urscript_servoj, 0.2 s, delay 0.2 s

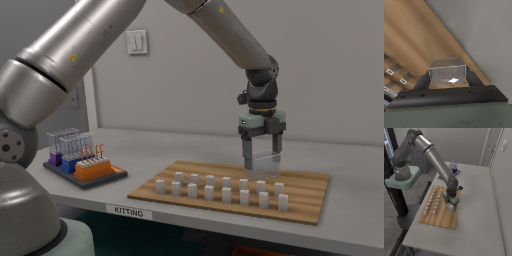R joints 27 42 0 88 0 50 -81, 559 -266 49, 0 0 -100, 81 -59 0, 77. Torso joints 520. Base. Camera -342 -499 359, 88 41 -23, 41 -91 -5
servoj([0.4663, 0.7382, -0.0087, 1.5341, 0.0046, 0.8670, -1.4165])
rq_move(75)
set_torso([0.520])
set_base([0.000, 0.000, 0.0000])

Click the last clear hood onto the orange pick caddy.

servoj([0.4652, 0.6806, -0.0065, 1.5222, 0.0021, 0.9362, -1.4123])
rq_move(84)
